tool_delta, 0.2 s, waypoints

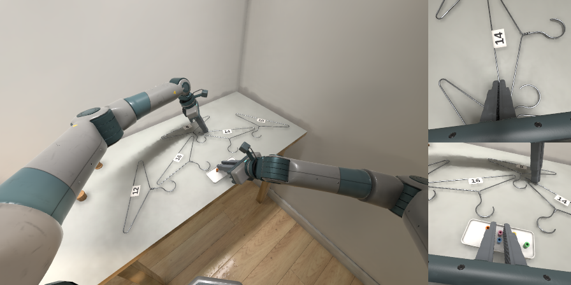R 34 563 432, -53 64 55, 72 0 70, 16. L -45 573 668, 37 93 5, 13 0 -99, 1. Base. Camera 589, 0 71 71, 100 0 0

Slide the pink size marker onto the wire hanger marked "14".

R500502500 L500500500500500500499 B500500500
